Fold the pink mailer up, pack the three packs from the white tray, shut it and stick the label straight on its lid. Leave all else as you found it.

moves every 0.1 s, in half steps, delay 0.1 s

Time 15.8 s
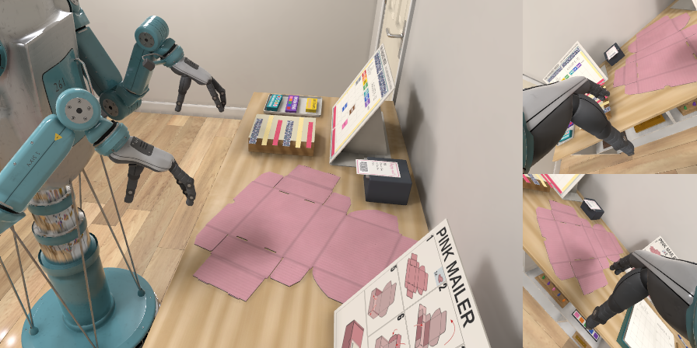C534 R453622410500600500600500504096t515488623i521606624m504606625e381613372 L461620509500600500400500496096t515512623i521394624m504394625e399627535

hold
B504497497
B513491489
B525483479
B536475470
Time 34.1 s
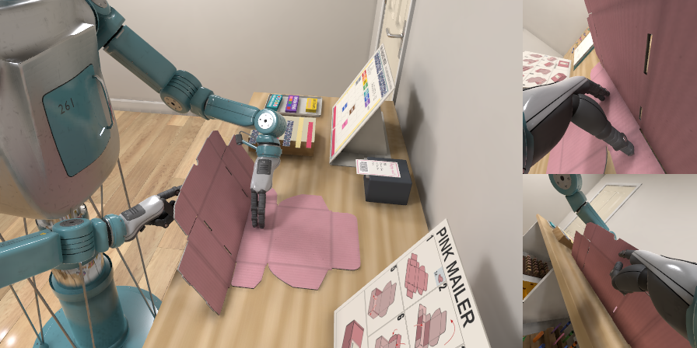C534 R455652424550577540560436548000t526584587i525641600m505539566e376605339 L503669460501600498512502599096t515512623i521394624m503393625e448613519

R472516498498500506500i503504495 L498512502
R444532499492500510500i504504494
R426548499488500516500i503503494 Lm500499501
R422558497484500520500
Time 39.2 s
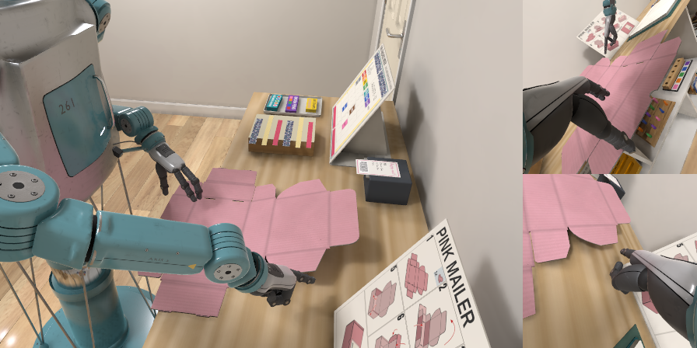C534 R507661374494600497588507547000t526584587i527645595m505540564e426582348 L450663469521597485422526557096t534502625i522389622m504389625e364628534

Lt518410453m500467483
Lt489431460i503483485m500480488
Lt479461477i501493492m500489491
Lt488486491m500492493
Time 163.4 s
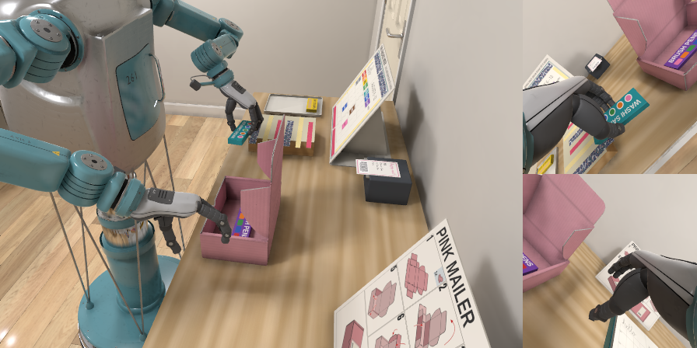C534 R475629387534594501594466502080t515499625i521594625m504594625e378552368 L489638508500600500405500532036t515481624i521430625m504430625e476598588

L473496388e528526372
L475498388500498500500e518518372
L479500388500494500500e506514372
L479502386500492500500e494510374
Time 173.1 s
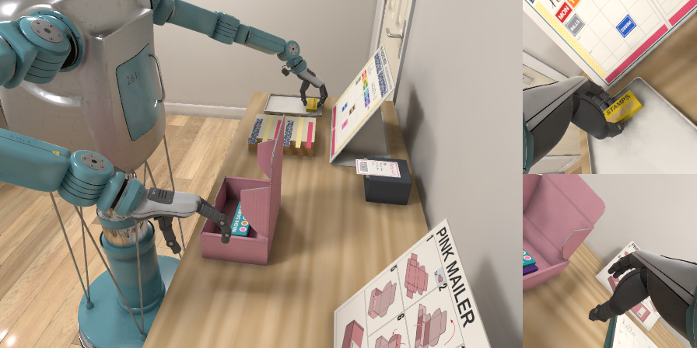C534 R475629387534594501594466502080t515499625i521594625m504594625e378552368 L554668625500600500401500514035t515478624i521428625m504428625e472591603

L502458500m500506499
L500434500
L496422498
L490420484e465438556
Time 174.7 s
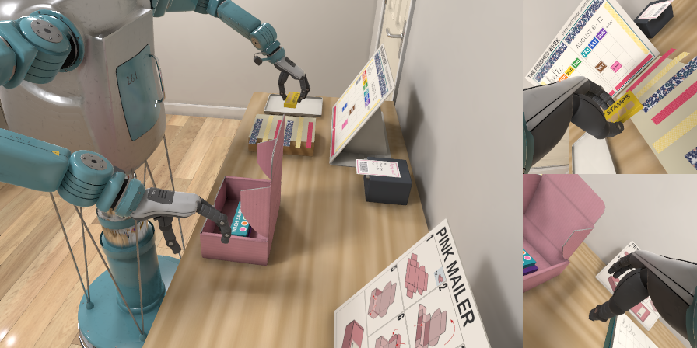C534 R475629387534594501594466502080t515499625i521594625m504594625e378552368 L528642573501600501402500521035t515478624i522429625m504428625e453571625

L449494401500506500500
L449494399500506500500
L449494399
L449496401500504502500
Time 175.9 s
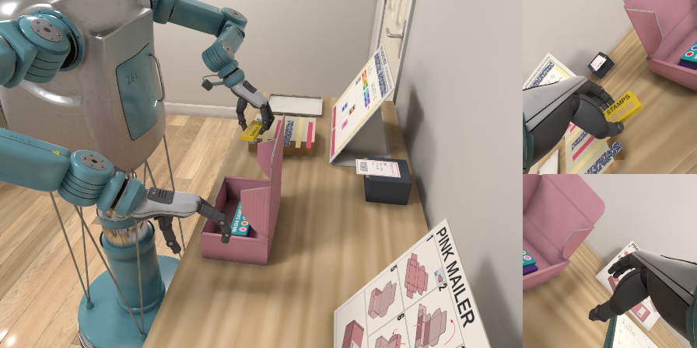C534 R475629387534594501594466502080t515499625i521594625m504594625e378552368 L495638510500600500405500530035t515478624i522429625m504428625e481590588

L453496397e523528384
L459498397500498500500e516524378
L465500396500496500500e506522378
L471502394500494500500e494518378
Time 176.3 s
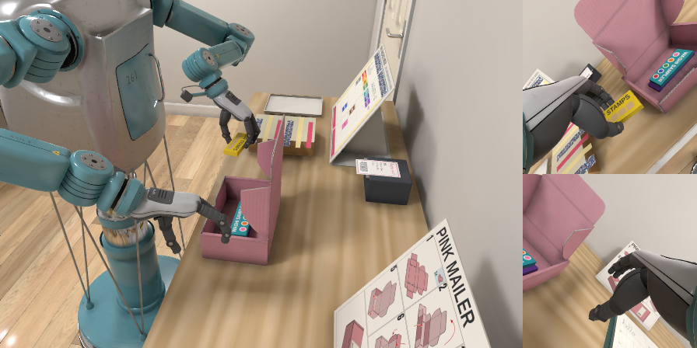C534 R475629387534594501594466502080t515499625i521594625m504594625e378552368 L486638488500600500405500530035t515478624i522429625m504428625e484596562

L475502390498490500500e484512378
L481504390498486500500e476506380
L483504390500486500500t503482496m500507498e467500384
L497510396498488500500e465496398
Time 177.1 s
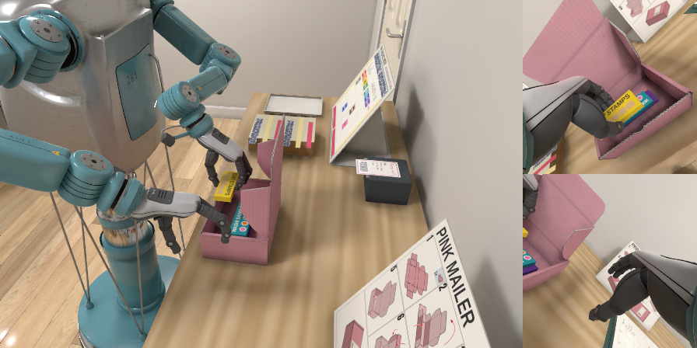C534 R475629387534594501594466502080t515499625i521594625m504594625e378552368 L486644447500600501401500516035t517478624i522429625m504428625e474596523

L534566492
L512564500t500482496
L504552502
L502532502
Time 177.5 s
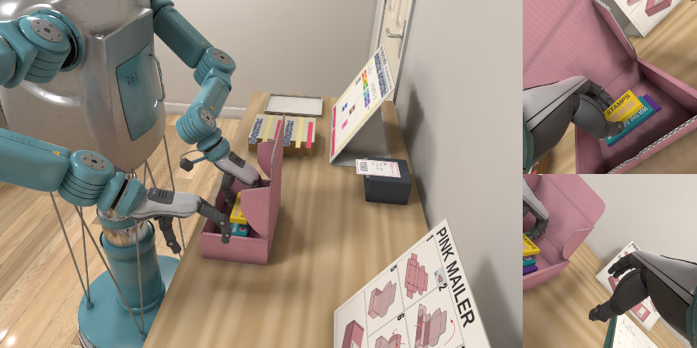C534 R475629387534594501594466502080t515499625i521594625m504594625e378552368 L492656445500600500401500516035t516478624i522429625m504428625e470600522

L502514500
L502504500
hold
hold
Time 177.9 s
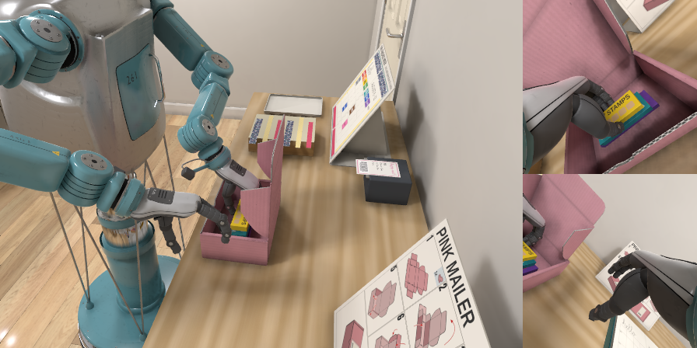C534 R475629387534594501594466502080t515499625i521594625m504594625e378552368 L493659445500600500401500517035t516478624i522429625m504428625e470601523

Lt500491498i499506499m500503499
Lt501500500i500501500m500501500
Lt500501500i500499500m500499500
Lt500501500i500498500m500498500
Lt500501500i500498500m500497500
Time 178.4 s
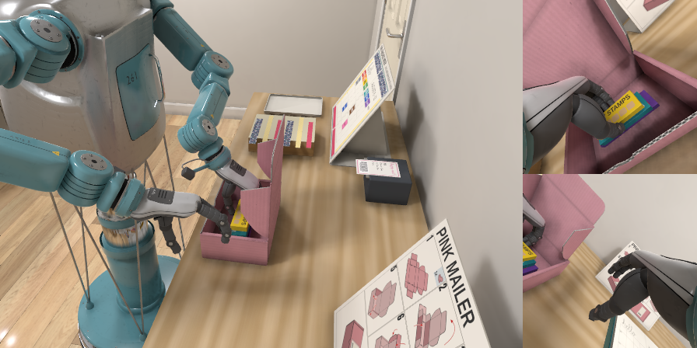C534 R475629387534594501594465502080t515499625i521594625m504594625e378552368 L493659445500600500401500517039t516481624i521427625m504427625e470601523

Lt500502500i500497500m500497500
Lt500508500i500492500m500492500
Lt499513500i500486500m500487500
Lt499517500i500483500m500483500
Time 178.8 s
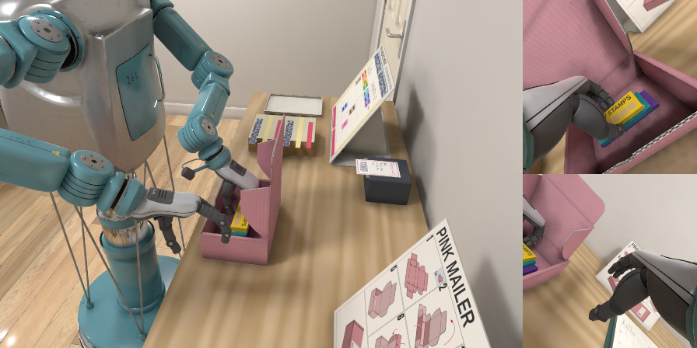C534 R475629387534594501594465502080t515499625i521594625m504594625e378552368 L493659445500600500401500517053t516487624i521419625m504419625e470601523

Lt500514500i500486500m500487500
hold
hold
Lt500501500
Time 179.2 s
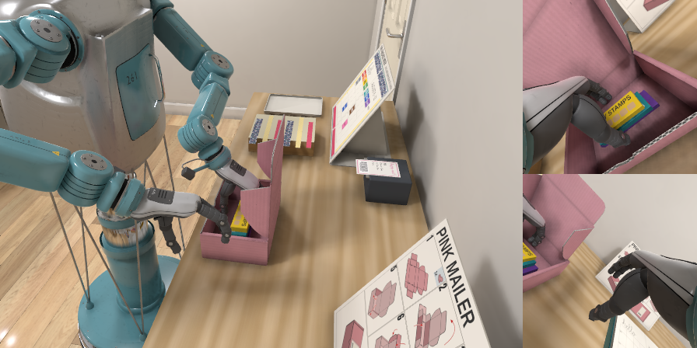C534 R475629387534594501594466502080t515499625i521594625m504594625e378552368 L493659445500600500401500517080t515501624i521406625m504406625e470601523

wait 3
L498482500e508488500
L498452500e518478500
L486428506e522476506
L462422514e520482508
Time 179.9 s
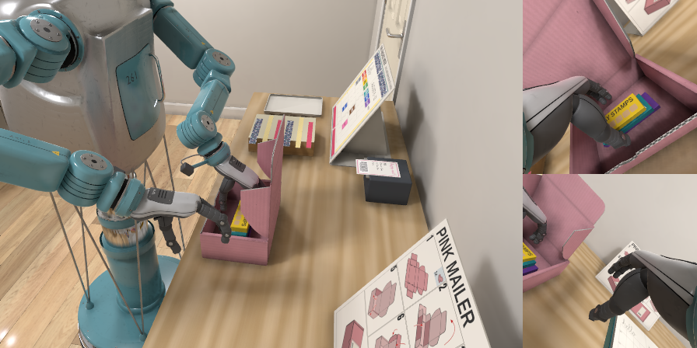C534 R475629387535594501594465502080t515499625i521594625m504594625e378552368 L492653445500600500401500517080t515501624i521406625m504406625e473597523

L446430531e520490520
L441448555502504500500
L459468579502508500500
L487484598502510500500
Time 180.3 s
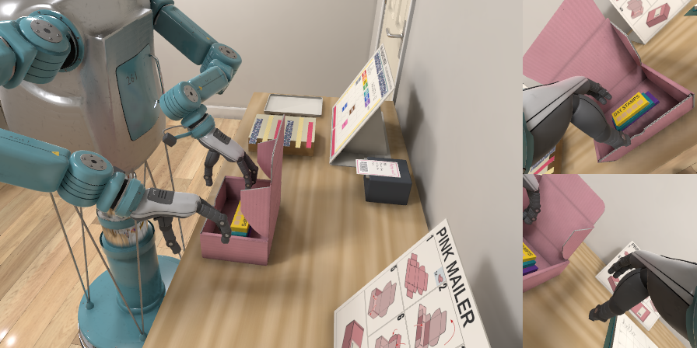C534 R475629387535594501594465502080t515499625i521594625m504594625e378552368 L481640454501600499402501519080t515501624i521406625m504406625e478597532

L509494608502512502500e535502608
L517498612502514502500e532494618
L521498612502516500500e524488624
L523498610500518500500e514482632
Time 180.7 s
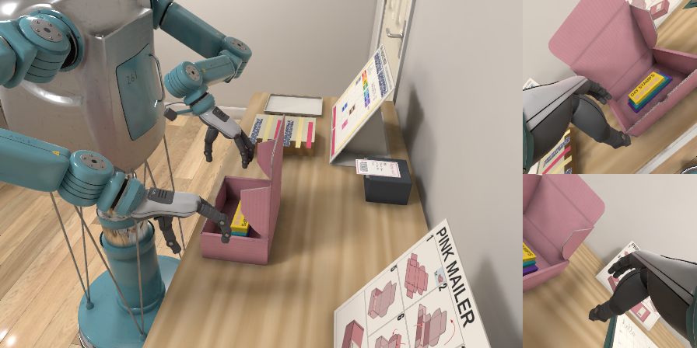C534 R475629387535594501594465502080t515499625i521594625m504594625e378552368 L483638476501600499404501528080t515501624i521406625m504406625e484597556

L529498608500522498500e502474640
L533500606498524496500e488466646
L539500605496528494500e472458650
L541500603496532492500e456452649
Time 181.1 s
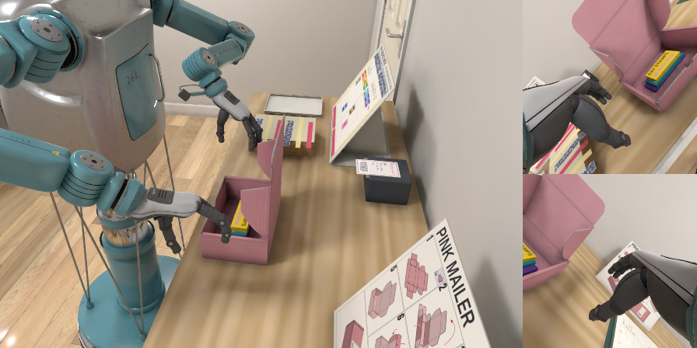C534 R475629387535594501594465502080t515499625i521594625m504594625e378552368 L489637499503600498410504543080t515501624i521406625m504406625e482590587

L541500597496532492500e442450635
L539500587496528494500e439450613
L529498562498520496500
L514500530
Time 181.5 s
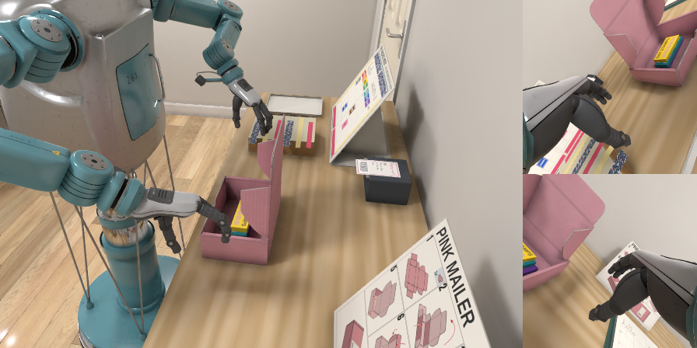C534 R475629387535594501594465502080t515499625i521594625m504594625e378552368 L498637518508600494422510562080t515501624i521406625m504406625e470580610

hold
hold
hold
B499499500
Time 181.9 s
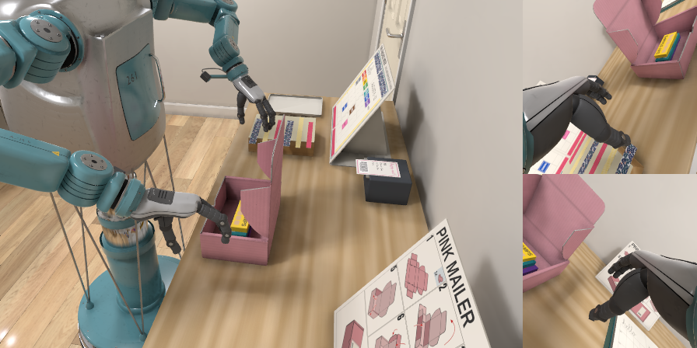C534 R475629387535594501594465502080t515499625i521594625m504594625e378552368 L498637520508599494423510563080t515501624i521406625m504406625e470580611

B496493500
B491481500
B484468501
B479458501
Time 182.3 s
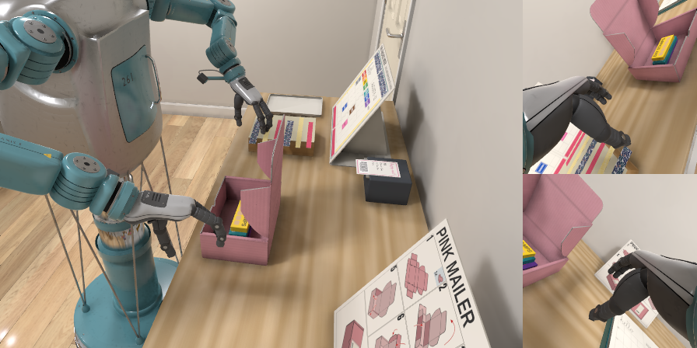C534 R471629381534594501594466502080t515499625i521594625m504594625e374552361 L494638514508600494423510563080t515501624i521406625m504406625e465580604

B475452500
B474449500
B475450501
B478456501
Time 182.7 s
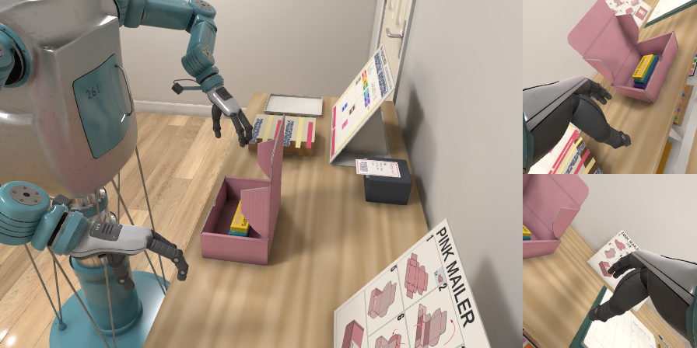C534 R456629360535594501594465502080t515499625i521594625m504594625e359552341 L479637493508600494423510563080t515501624i521406625m504406625e450580584

B482465501
L502502504498500500500 B488477500
B494490500
hold
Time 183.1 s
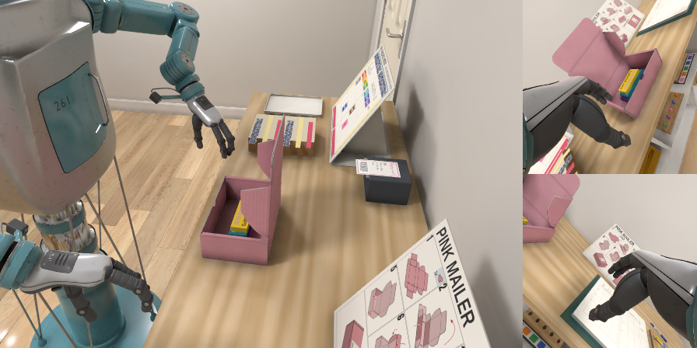C534 R448629350535594501594465502080t515499625i521594625m504594625e352552331 L471637483508599494423510563080t515501624i521406625m504406625e442580574

hold
hold
hold
hold
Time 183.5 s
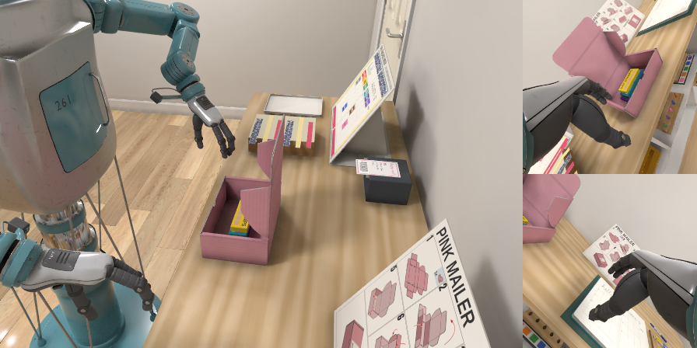C534 R449629351535594501594465502080t515499625i521594625m504594625e352552332 L472637484508599493423510563080t515501624i521406625m504406625e442580575

hold
hold
Le492514502
Le484532502
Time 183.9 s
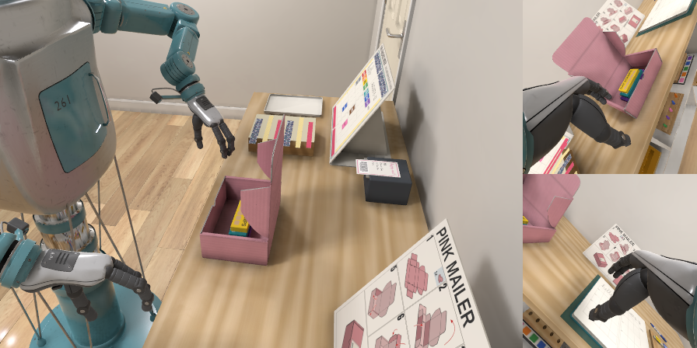C534 R449629351534594501594466502080t515499625i521594625m504594625e352552331 L471637484508599493423510563080t515501624i521406625m504406625e442581575

Le478542502
Le476546500
Le474546498
Le474546496
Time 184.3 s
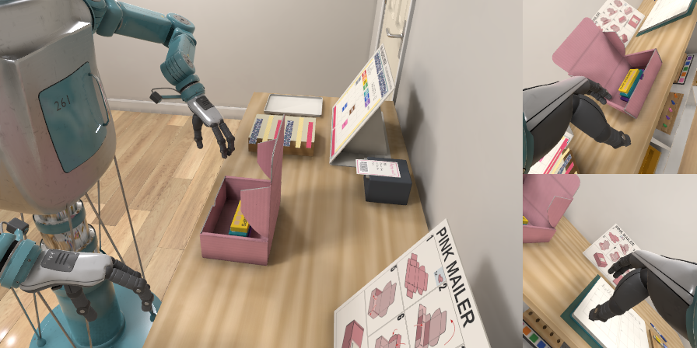C534 R449629351534594501594466502080t515499625i521594625m504594625e352552331 L471637484508599493423510563080t515501624i521406625m504406625e437590575

Le474548494
Le472548490
Le470550488
Le470546486
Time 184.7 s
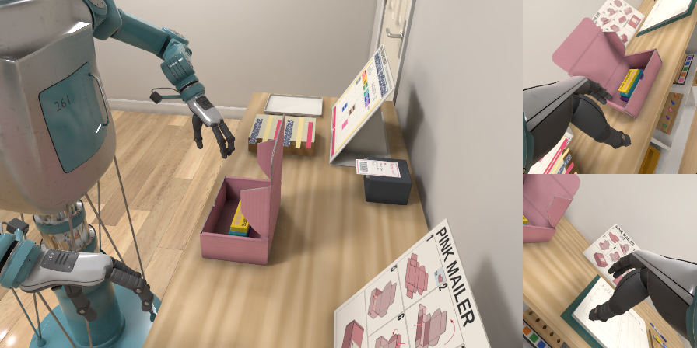C534 R449629351534594501594465502080t515499625i521594625m504594625e352552331 L472637484508599493423510563080t515501624i521406625m504406625e431600573

hold
hold
hold
R516484530500498504500t500499500i500499500m500499500 L508504506496512498500
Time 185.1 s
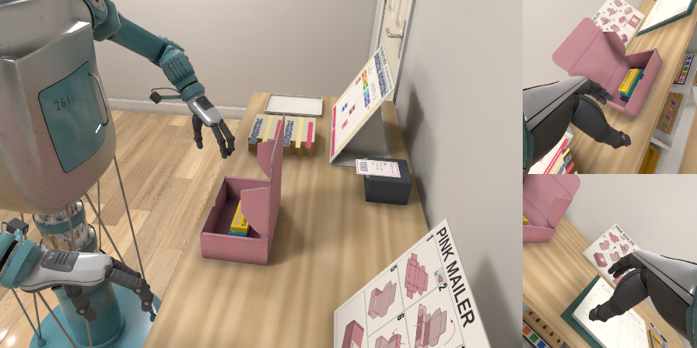C534 R449629351534594501594466502080t515499625i521594625m504594625e352552331 L471637484508599493423510563080t515501624i521406625m504406625e429603572

R531468562498496508500t500505500i500494500m500493500 L514508512492524496500
R539460585498494510500t500510500i500488500m500488500 L520512520490530494500
R541456593498492512500i500489500m500488500 L522512522490532492500
R543454595500492512500t500509499i500489500m500488500 L522510520490532492500
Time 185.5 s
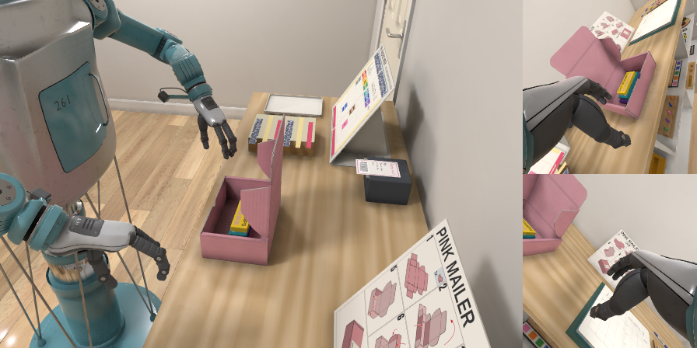C534 R456621366528596501596472506063t515506625i521584625m504584625e361555329 L475640487510598486438517576080t515501624i521406625m504406625e426597579

R543454597500492512500t500509500i500488500m500488500 L522510520490534494500
R543452597500492512500t500510500i500488500m500488500 L522512520488534494500
R543454597498492512500t500510500i500489500m500493500e618592520 L526514520488532494500
R543454595498492512500t500510500i500494500m500495500 L528514516488532494500
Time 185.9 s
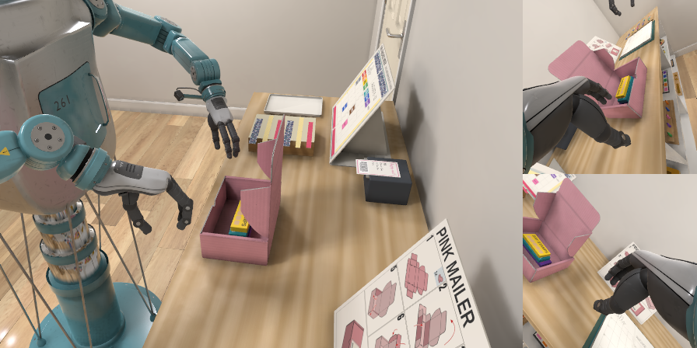C534 R465611387519598502597481512038t515517625i521570626m504571625e380575330 L480642491510596476459526587080t515501624i521406625m504406625e427590582

R545454595498494512500t500499500i500498500m500499500 L528514512488534494500
R547456595498496512500t501506498i500494498m500495499 L528516506486534496500
R551458595498498512500t500502500i500499500m500498500 L530516502486534496500
R561464591500504510500t500505500 L532516498486534496500
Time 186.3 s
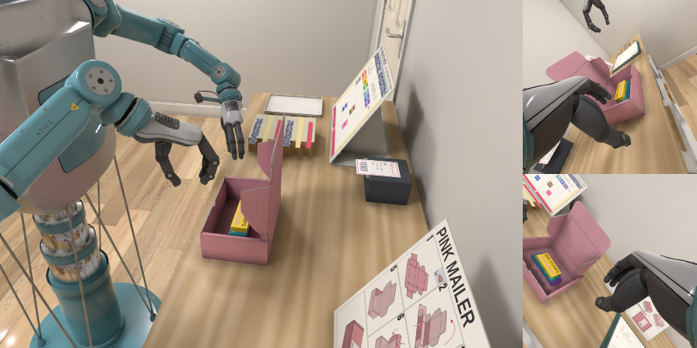C534 R474602407510599501598490515028t515523624i521565625m504567625e410583343 L486645492506593465481536591080t515501624i521406625m504406625e430594578

R569472587500512508500t500503501 L532516496486532498500
R575476583500518506500t500507499i500496499m500498500 L530520490484532498500
R579480581500520506500t500502500i500501500m500501500e589474599 L530524484486532498500
R581482579500522504500m500501500e575468599 L526528474488530500500
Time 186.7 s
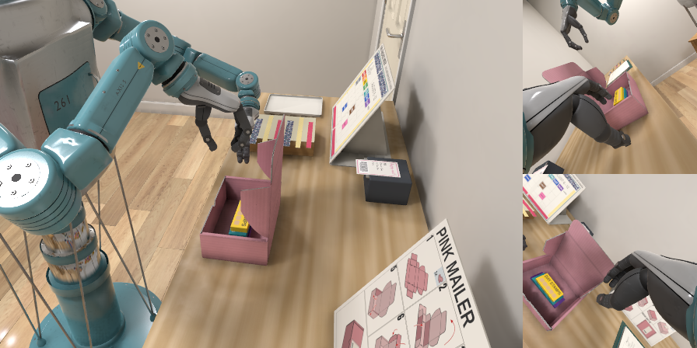C534 R489597425504600500600496504022t515528624i521564625m504566625e433580364 L492649490498589454504546589080t515501624i521406625m504406625e437602565

R581482577500522504500m500501500 L520530468492526500500
R581482579500522504500e553452603 L510522476496516500500
R581486575500520504500e543442599
R573500555500516500500e527458580
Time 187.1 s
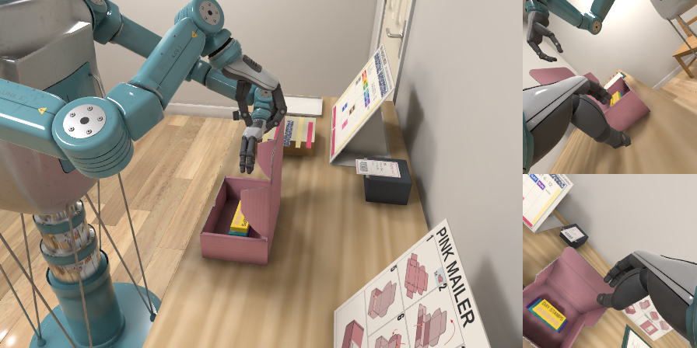C534 R506593441499600499599501489026t515527624i521567625m504567625e445570386 L495653485491586450515550585080t515501624i521406625m504406625e444604554

R560516533502512500500
R536516512
hold
hold
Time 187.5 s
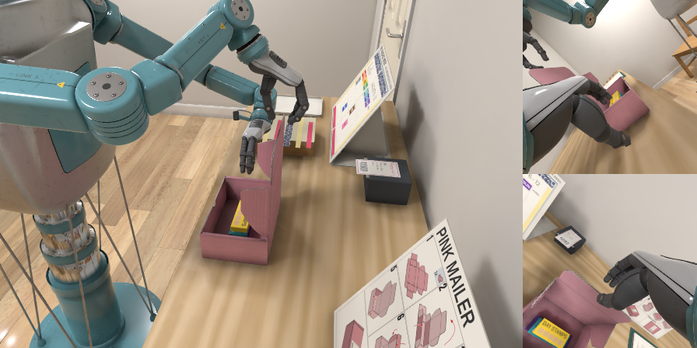C534 R514595446498600500599502483026t515526624i521567625m504567625e446567395 L495653485491587451515550585080t515501624i521406625m504406625e444604554

R502500498500500498500
hold
hold
hold
R500514498500500502500 L500514500
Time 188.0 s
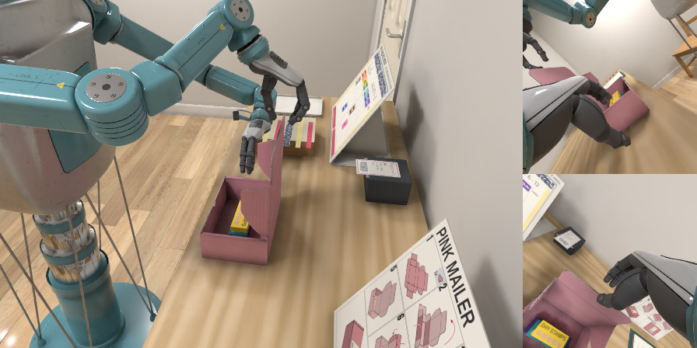C534 R514595445499600500599501483026t515526624i521567625m504567625e446568395 L495653485492587451514550585080t515501624i521406625m504406625e443604554

R502528500502500506500 L500526500
R502536500 L500534500
R500534500 L500530500
R500532500500500502500 L498524500
